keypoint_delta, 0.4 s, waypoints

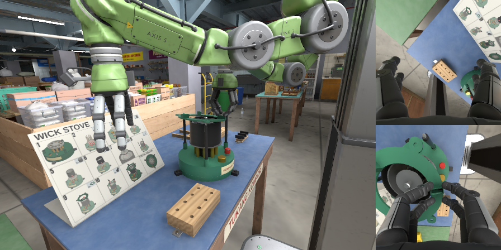R 134 161 724, -5 100 -1, 85 3 -53, 14, tips 19 -16 147, 18 14 147, -18 15 147, -18 -15 147. L -162 129 399, 0 100 0, -20 0 98, 126, tips 18 83 141, 18 -82 142, -18 -82 142, -18 83 142. Base. Camera 1186, -1 28 96, 100 4 0

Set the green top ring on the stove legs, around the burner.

R497512515469498485522497467t500487500i500514500m500514500r500486500 L500500500t500500500i500499500m500500500r500500500 B500500500
